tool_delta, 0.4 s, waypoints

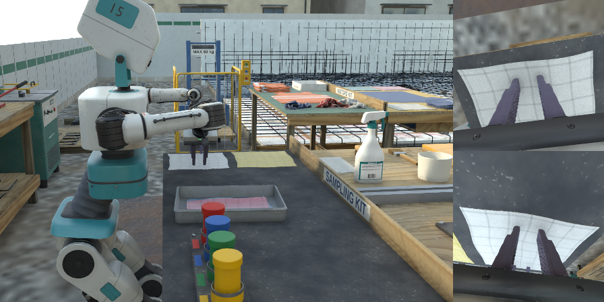R -112 530 1934, -7 85 52, -99 0 -12, 33. L -136 534 2130, 0 100 0, 99 0 12, 33. Base. Camera 558, 0 24 97, 100 0 0

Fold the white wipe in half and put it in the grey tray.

R505499509500500500499 L500500510500500499500 B500500500
